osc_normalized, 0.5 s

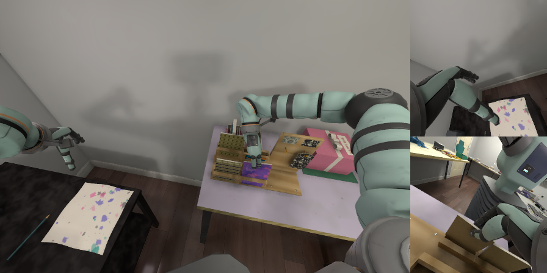R 376 -317 124, -24 -24 -94, -85 52 9, 0, tips 13 32 104, 17 45 106, 4 45 105. L 514 222 213, 0 0 -100, -100 0 0, 81, tips 13 10 103, 18 -89 104, 3 -89 105. Base. Camera 147 -27 577, 65 -25 -72, -31 -95 4

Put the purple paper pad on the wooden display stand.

[-0.005, 0.000, -0.031, 0.077, -0.045, -0.001, 1.00, 0.000, 0.000, 0.000, 0.000, 0.000, 0.000, 0.000, 0.000, 0.000, 0.000, 0.000, 0.000, 0.000, 0.000, 0.000, -1.00, 0.000, 0.000, 0.000, 0.000, 0.000, 0.000, 0.000, 0.000, 0.000, 0.000, 0.000, 0.000]
